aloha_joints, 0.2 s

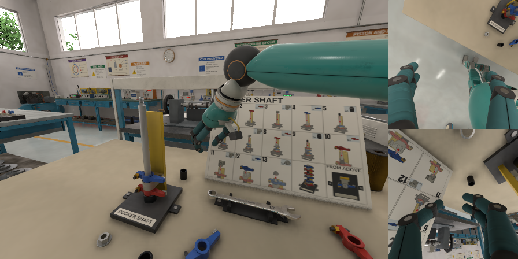R joints 78 31 -58 80 55 -69 -58, 616 4 129, 47 27 -84, -51 86 -1, 36, tips 0 -28 145, 12 26 147, -12 26 147. L joints 90 115 -54 126 -58 102 -42, 271 381 344, 0 1 -100, 16 -99 -1, 126, tips 0 75 145, 12 -74 147, -12 -74 147. Torso joints 480. Base. Head 5 15. Camera 201 8 283, 96 8 -26, 9 -100 0
[1.579, 2.003, -0.948, 2.199, -1.018, 1.773, -0.734, 1.00, 0.000, 0.075, 0.145, 0.012, -0.074, 0.147, -0.012, -0.074, 0.147, 1.354, 0.536, -1.011, 1.398, 0.964, -1.198, -1.019, 0.29, 0.000, -0.028, 0.145, 0.012, 0.026, 0.147, -0.012, 0.026, 0.147, 0.480, 0.000, 0.000, 0.000, 0.086, 0.260]

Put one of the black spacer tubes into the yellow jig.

[1.579, 2.002, -0.948, 2.199, -1.018, 1.773, -0.734, 1.00, 0.000, 0.075, 0.145, 0.012, -0.074, 0.147, -0.012, -0.074, 0.147, 1.360, 0.499, -1.020, 1.324, 0.961, -1.166, -1.052, 0.29, 0.000, -0.027, 0.145, 0.012, 0.026, 0.147, -0.012, 0.026, 0.147, 0.480, 0.000, 0.000, 0.000, 0.085, 0.260]
